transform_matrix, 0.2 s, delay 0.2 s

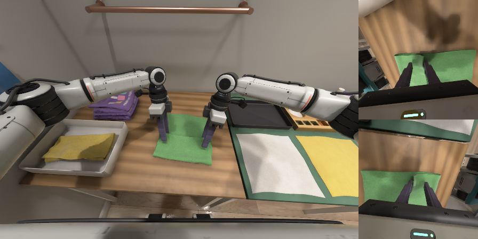R 418 -112 813, -29 17 -94, -94 14 31, 40. L 449 65 813, -32 -8 -94, 94 -13 -31, 40. Base. Head 0 50. Camera 147 0 1280, 64 0 -77, 0 -100 0
right matrix: -0.182 -0.940 -0.288 0.418 -0.976 0.136 0.172 -0.112 -0.122 0.313 -0.942 0.813; gripper: 0.040
left matrix: 0.098 0.941 -0.325 0.449 0.988 -0.130 -0.078 0.065 -0.116 -0.314 -0.942 0.813; gripper: 0.040
base: 0.000 0.000 0.000
head: 0.001 0.872

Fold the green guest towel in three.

right matrix: -0.157 -0.974 -0.161 0.423 -0.981 0.136 0.137 -0.116 -0.111 0.179 -0.977 0.812
left matrix: 0.123 0.974 -0.188 0.454 0.987 -0.140 -0.082 0.065 -0.106 -0.175 -0.979 0.811
